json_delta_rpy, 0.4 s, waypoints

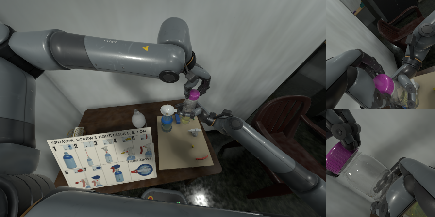R 471 -33 299, -17 98 0, 98 17 -3, 11, tips 16 19 121, 24 55 126, 6 38 120, -12 44 120. L 465 -79 400, 6 3 -100, -51 86 0, 38, tips 17 -19 123, 26 -74 124, 6 -74 124, -14 -43 56. Base. Head 6 49. Camera 128 8 681, 66 7 -75, 10 -100 0

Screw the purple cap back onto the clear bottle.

{"right": {"position": {"x": 0.1, "y": -1.1, "z": 0.0}, "rotation": {"roll": -0.5, "pitch": 0.0, "yaw": 0.0}, "grip": 0.00, "thumb": {"thumb_x": 4.4, "thumb_y": 25.9, "thumb_z": -5.0}, "index": {"index_x": -2.1, "index_y": -25.7, "index_z": -11.2}, "ring": {"ring_x": 0.2, "ring_y": -1.2, "ring_z": -0.5}}, "left": {"position": {"x": 1.2, "y": 1.7, "z": -1.1}, "rotation": {"roll": 0.7, "pitch": 2.1, "yaw": -45.8}, "grip": 0.24, "thumb": {"thumb_x": 2.8, "thumb_y": -30.2, "thumb_z": -8.8}, "index": {"index_x": -0.9, "index_y": 17.0, "index_z": -3.9}, "middle": {"middle_x": 0.0, "middle_y": 14.9, "middle_z": -5.0}, "ring": {"ring_x": 0.1, "ring_y": -0.1, "ring_z": 0.0}}, "head": {"pan": 0.1, "tilt": -0.1}}
